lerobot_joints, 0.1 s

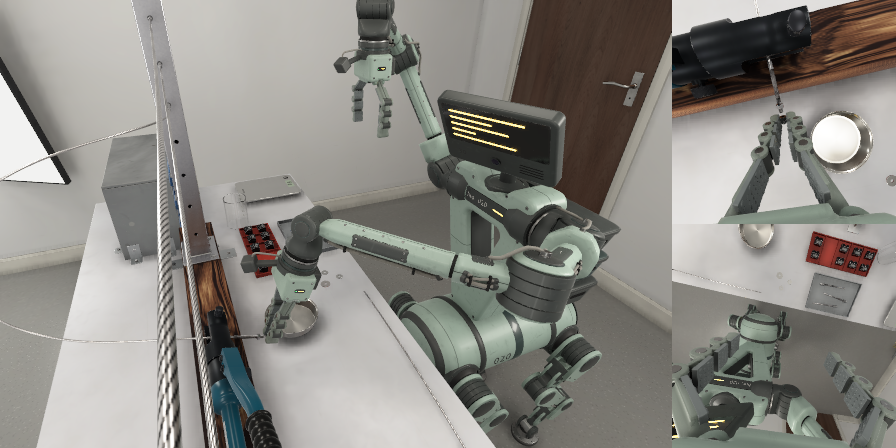R joints 164 29 -119 86 -30 109 -129, 385 -132 1131, 0 0 -100, 0 -100 0, 116. L joints 110 30 -101 78 -85 77 -132, 699 115 847, 33 -7 -94, -2 -100 7, 9. Torso joints 191. Camera 791 662 1410, -32 -79 -52, -93 38 0
{"right_j1.pos": 163.6, "right_j2.pos": 29.0, "right_j3.pos": -119.0, "right_j4.pos": 85.9, "right_j5.pos": -30.1, "right_j6.pos": 109.1, "right_j7.pos": -129.5, "right_grip.pos": 100, "left_j1.pos": 110.2, "left_j2.pos": 29.5, "left_j3.pos": -100.8, "left_j4.pos": 78.4, "left_j5.pos": -84.6, "left_j6.pos": 76.8, "left_j7.pos": -131.8, "left_grip.pos": 8, "t1.pos": 190.7}

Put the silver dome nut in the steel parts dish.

{"right_j1.pos": 163.6, "right_j2.pos": 29.0, "right_j3.pos": -119.0, "right_j4.pos": 85.9, "right_j5.pos": -30.1, "right_j6.pos": 109.1, "right_j7.pos": -129.5, "right_grip.pos": 100, "left_j1.pos": 110.2, "left_j2.pos": 29.9, "left_j3.pos": -100.9, "left_j4.pos": 79.3, "left_j5.pos": -84.7, "left_j6.pos": 76.8, "left_j7.pos": -131.3, "left_grip.pos": 6, "t1.pos": 190.6}
